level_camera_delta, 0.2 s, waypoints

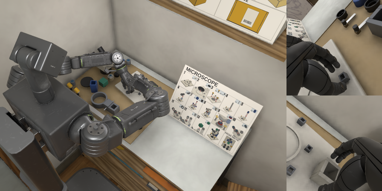R 30 1218 989, 0 100 0, 74 0 67, 54, tips 13 6 105, 20 73 106, 5 73 105, -8 34 56, -18 33 50. L -96 1227 1022, 0 100 0, -67 0 74, 27, tips 13 -19 105, 20 -60 105, 5 -59 105, -8 -34 56, -18 -33 50. Base. Camera 1278, 0 78 62, 100 0 0

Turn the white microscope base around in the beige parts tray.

R500513500501500499501t500500500i500500500m500500500r500500500l500500499 L500514500500500500501t500500500i500501500m500500500r500500500l500500500 B500500500
